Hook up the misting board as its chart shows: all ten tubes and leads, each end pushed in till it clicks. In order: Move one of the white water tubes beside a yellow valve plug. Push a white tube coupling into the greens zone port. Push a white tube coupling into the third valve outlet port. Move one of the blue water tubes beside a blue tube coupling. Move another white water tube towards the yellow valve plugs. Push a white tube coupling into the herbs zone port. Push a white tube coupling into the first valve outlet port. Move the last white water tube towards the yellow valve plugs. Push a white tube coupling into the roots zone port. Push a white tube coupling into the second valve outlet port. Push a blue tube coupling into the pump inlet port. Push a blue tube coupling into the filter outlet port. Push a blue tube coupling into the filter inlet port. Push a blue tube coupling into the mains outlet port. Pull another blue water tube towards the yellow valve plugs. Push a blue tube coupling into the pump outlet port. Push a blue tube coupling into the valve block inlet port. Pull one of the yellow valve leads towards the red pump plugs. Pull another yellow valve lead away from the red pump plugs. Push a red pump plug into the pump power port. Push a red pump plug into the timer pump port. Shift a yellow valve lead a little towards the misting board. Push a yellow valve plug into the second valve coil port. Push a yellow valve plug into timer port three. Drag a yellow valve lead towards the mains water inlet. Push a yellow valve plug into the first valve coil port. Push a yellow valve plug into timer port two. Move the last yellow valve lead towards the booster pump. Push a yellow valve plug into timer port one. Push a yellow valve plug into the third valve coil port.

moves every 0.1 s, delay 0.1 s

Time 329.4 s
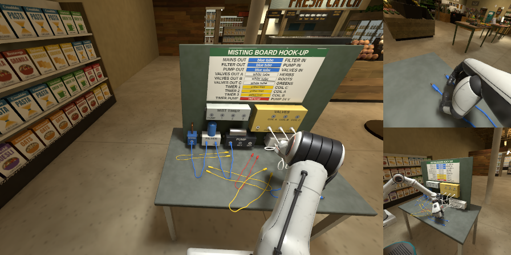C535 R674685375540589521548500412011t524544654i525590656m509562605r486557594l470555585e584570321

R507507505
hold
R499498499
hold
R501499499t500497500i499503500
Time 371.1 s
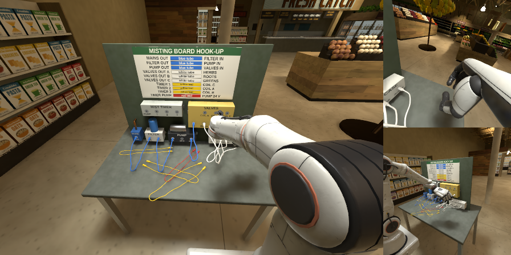C535 R570630391518591537598479505010t524544654i525590657m509561605r486557594l469555584e541532271

R447519485493475496500
R445520485493475496500
R446520485493476497500
R446520486493476497500
R446520486493476497500
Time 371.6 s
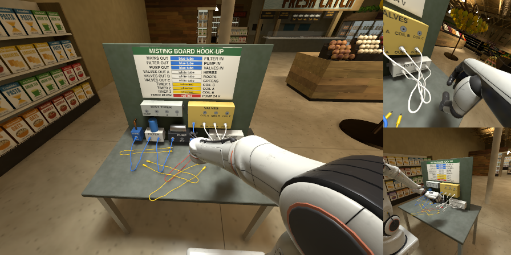C535 R541641383512594532582473549010t524544654i525590657m509561605r486557594l469555584e541531265

R446520486493476497500
R446521486493476497500
R446521486493476497500
R447521486493476497500
R446521486493475497500
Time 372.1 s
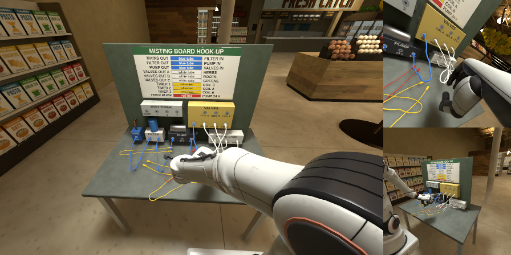C535 R511653375509596525550474583010t524544654i525590657m509561605r486557594l469555584e538532267

R446521486493475498500
R446522487493476498500
R446522487493476497500
R446523486493475497500
R447522487493475497500
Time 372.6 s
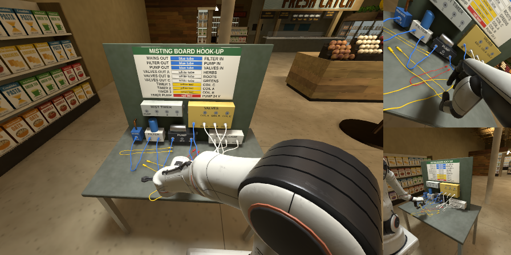C535 R481665367509598516506483598010t524544654i525590657m509561605r486557594l469555584e529534274

R447524487493474497500
R448524488493474497500
R456522489493477498500
R465519492494480498500
R476516494496486499500
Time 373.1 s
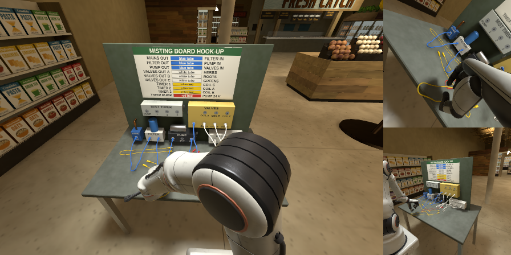C535 R455678359512599508462497592010t524544654i525590657m509561605r486557594l470555584e516539282

R485513497498492501500
R493506499
hold
R501498500500500501500
R501499500
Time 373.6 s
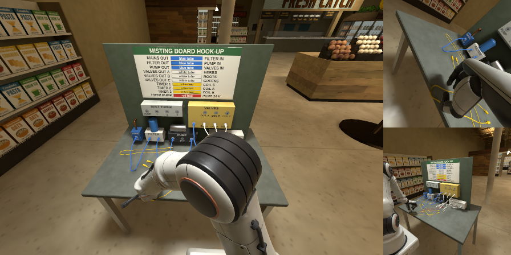C535 R449683358512599507452500588010t524544654i525590657m509561605r486557594l470555584e513540285

hold
R500501501
R495507502
R489514504
R486518505500499501500
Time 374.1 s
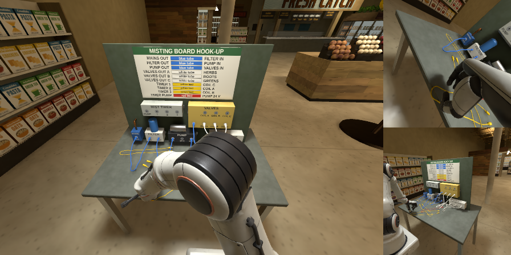C535 R447687359512599507452500588010t524544654i525590657m509561605r486557594l470555584e510543287

R488518505
R493515503
R498512501
R501509500
R501507500
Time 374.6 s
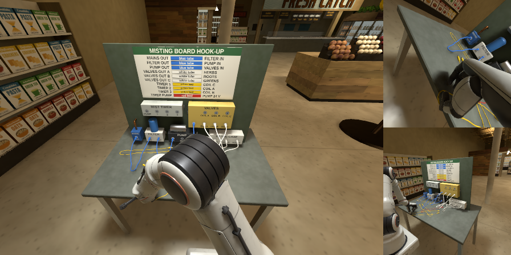C535 R443695360511599507451500587010t524544654i525590657m509561605r486557594l470555584e504548292

R500503500
R501501499
hold
R501499499
hold
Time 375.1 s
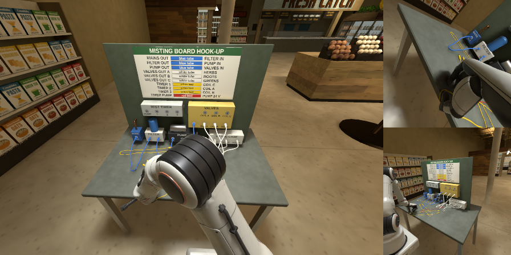C535 R443696360511599507451499587010t524544654i525590657m509561605r486557594l470555584e503548292

hold
R501499500
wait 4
R500501500
R500502500
R501502500
R501499499
hold
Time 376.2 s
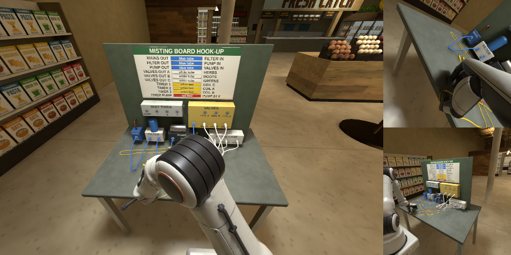C535 R443697361511599507451499587009t524544654i525589656m509561605r486557594l470555584e503548293

hold
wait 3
Rt500504500i501495500
hold
Rt500504500i500495500
Rt500503500i500495500
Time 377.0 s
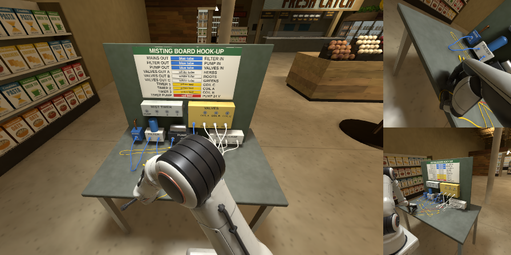C535 R443696361511599507451499587003t524548655i525585656m509561605r486557594l470555584e503548292

hold
Rt500503500i501496500
Rt500503500i501496500
Rt500504500i500496501
Rt500504500i500496501
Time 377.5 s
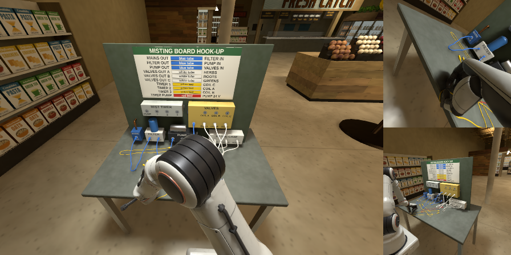C535 R443696361511599507451499587000t524553655i526578656m509561605r486557594l470555584e503548292

Rt500504500i500496500
Rt500504500i501495500
Rt500504500i501495500
Rt500505499i501495499
Rt500505499i500499499
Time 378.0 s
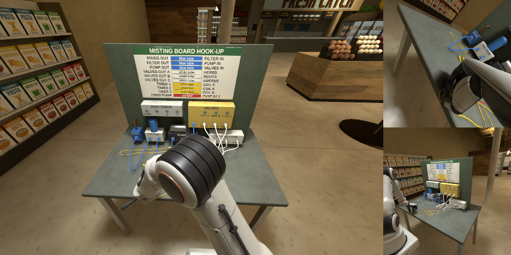C535 R443696361511599507451499587000t525557656i527574657m509561605r486557594l470555584e503548292

Rt500503498i500497498
Rt500505497i500495497m500500496r500500497l501501497
Ri501494497m500499495r500500496l501501496
R501498500t501511494i502489494m500500495r500500496
R501497499t503519490i504482489m500500495r500500496l500501497
R501493499t504524485i505477484m500500495r500500496l500501497
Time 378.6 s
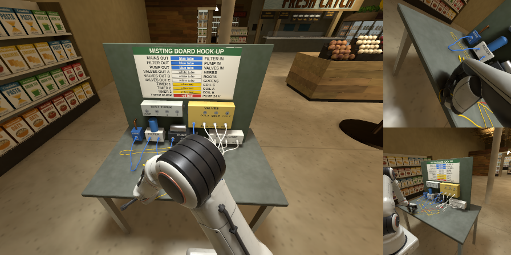C535 R443696361511599507451499587000t524557655i527573657m509561600r486557589l470556580e503548292

R501487500t504523486i505479485m500500496r500501496l501501497
R501474500t503519489i504483488m500500496r500501496l501501497
R503460500t502515492i503486492m500500496r500501496l500501497
R504450500t502514492i503487492m500500496r499501496l500501497
R503448501t502516491i503485490m500501496r499501496l500501497
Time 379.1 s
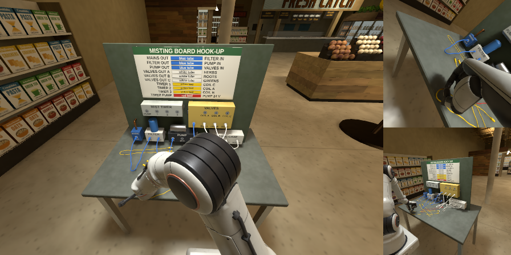C535 R443682361511599507451499587000t524557656i527573658m510561593r486558583l470558575e512541285

R502448501t503518489i504483488r499501497l500501498
R503448501t503521488i504481487m499502498r500502498
R504448501t503523486i504479485
R504447502t504525484i505477483r500502499
R504448502
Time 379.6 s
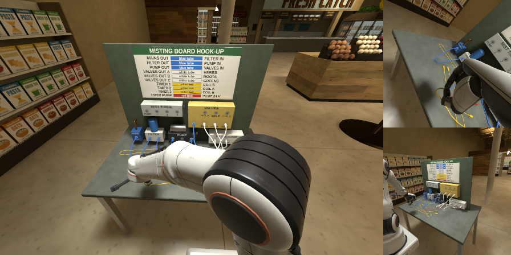C535 R445654362510599508451498587000t525557656i527573657m509564589r486560579l469560572e527534274

R504448502
R504447502
R505447502
R505446502
R505446502
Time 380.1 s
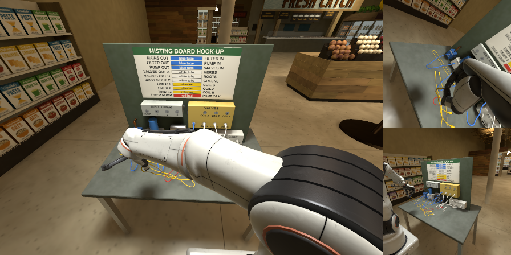C535 R447627363511599508451498587000t525557656i527573657m509564588r486561579l469560572e536532266

R505447502
R506448502
R507450502
R507450503
R507450502
